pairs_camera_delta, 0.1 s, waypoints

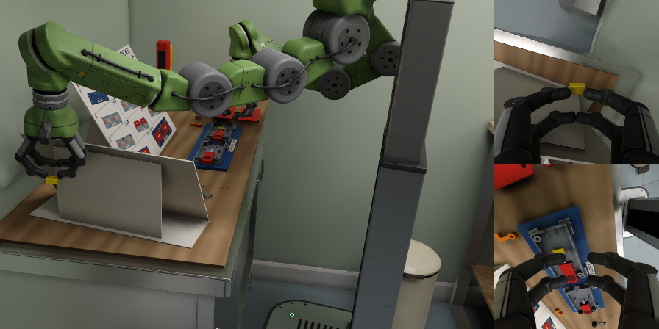R -45 -146 1655, -13 96 26, 92 22 -32, 28, tips 18 -22 130, 18 22 130, -18 22 130, -18 -22 130. L -375 19 1034, -14 86 49, -98 -5 -18, 16, tips 18 16 131, 18 -16 131, -18 -8 127, -18 6 127. Base. Camera 621, 6 -91 -41

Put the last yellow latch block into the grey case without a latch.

R: position x=+0 y=+0 z=+0 rotation rx=+0.2 ry=+0.1 rz=-0.2 grip=+1 thumb thumb_x=+0 thumb_y=-1 thumb_z=+1 index index_x=+0 index_y=+1 index_z=+0 middle middle_x=+0 middle_y=-1 middle_z=+0 ring ring_x=+0 ring_y=+0 ring_z=+0 | L: position x=-1 y=-7 z=+0 rotation rx=-0.1 ry=+1.8 rz=+0.8 grip=-15 thumb thumb_x=+0 thumb_y=-7 thumb_z=-4 index index_x=+0 index_y=+10 index_z=-5 middle middle_x=+0 middle_y=+0 middle_z=+0 ring ring_x=+0 ring_y=+0 ring_z=-1 | base forward=+0 left=+0 turn_left=+0.0
